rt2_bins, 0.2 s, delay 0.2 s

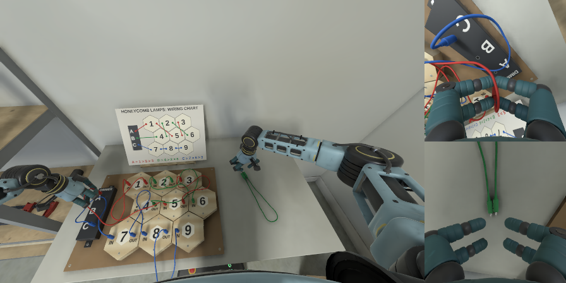R 496 -192 60, 2 0 -100, -28 96 0, 24, tips 19 -20 109, 19 20 109, -19 20 109, -19 -20 109. L 397 452 99, 15 -16 -98, 71 70 0, 0, tips 19 4 110, 19 -6 110, -19 -8 109, -19 9 109. Base. Head -5 48. Camera 132 -6 671, 67 -6 -74, -9 -100 0

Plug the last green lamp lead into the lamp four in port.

0 127 132 117 128 128 130 199 128 128 128 128 128 128 128 128 128 128 128 128 128 128 120 128 129 128 255 128 128 128 128 128 128 128 128 128 128 128 128 128 128 128 128 128
